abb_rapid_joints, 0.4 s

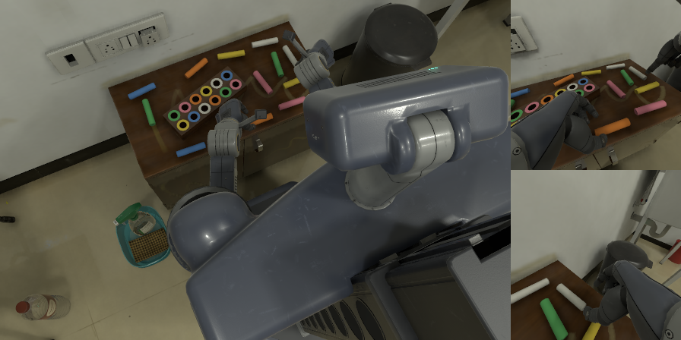R joints -9 8 2 95 -36 -73 87, 523 -258 457, 41 8 -91, 32 -95 6, 27, tips 15 16 125, 15 74 125, 6 43 75, -10 40 66, -22 39 60. L joints -12 -4 -13 103 8 -54 32, 421 -19 440, -1 -50 -87, -100 2 0, 21, tips 15 -21 125, 15 -71 125, 6 -43 75, -10 -41 67, -22 -39 60. Torso joints 222. Base. Camera -32 219 1479, 28 -17 -95, -43 -90 4
T_ROB_R: MoveAbsJ [-9.3,8.2,2.4,95.3,-36.4,-73.2,86.9], vmax, fine, tool0;
T_ROB_R: g_MoveTo 27.1;
T_ROB_R: Set_thumb [15.3,16.3,124.6];
T_ROB_R: Set_index [15.4,73.5,125.4];
T_ROB_R: Set_middle [6.4,43.3,74.7];
T_ROB_R: Set_ring [-9.7,40.2,66.2];
T_ROB_R: Set_little [-21.6,39.1,60.1];
T_ROB_L: MoveAbsJ [-12.4,-3.5,-12.7,102.8,8.0,-54.0,31.7], vmax, fine, tool0;
T_ROB_L: g_MoveTo 21.1;
T_ROB_L: Set_thumb [15.2,-21.1,124.7];
T_ROB_L: Set_index [15.5,-71.1,125.5];
T_ROB_L: Set_middle [6.4,-43.2,74.6];
T_ROB_L: Set_ring [-9.7,-40.5,66.5];
T_ROB_L: Set_little [-21.6,-39.1,60.1];
Set_torso [221.8];
Set_base [0.0,0.0,0.0];

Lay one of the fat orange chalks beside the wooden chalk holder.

T_ROB_R: MoveAbsJ [-13.5,14.1,1.4,84.9,-42.5,-79.2,109.4], vmax, fine, tool0;
T_ROB_R: g_MoveTo 8.0;
T_ROB_R: Set_thumb [15.7,27.1,123.1];
T_ROB_R: Set_index [16.4,61.8,123.0];
T_ROB_R: Set_middle [6.5,43.3,72.7];
T_ROB_R: Set_ring [-9.7,40.2,65.1];
T_ROB_R: Set_little [-20.6,39.1,58.6];
T_ROB_L: MoveAbsJ [-12.4,-3.6,-12.8,102.9,7.9,-54.0,31.7], vmax, fine, tool0;
T_ROB_L: g_MoveTo 5.8;
T_ROB_L: Set_thumb [15.6,-29.7,122.9];
T_ROB_L: Set_index [16.3,-63.2,123.6];
T_ROB_L: Set_middle [6.4,-43.2,72.6];
T_ROB_L: Set_ring [-9.7,-40.5,64.5];
T_ROB_L: Set_little [-20.6,-39.1,58.6];
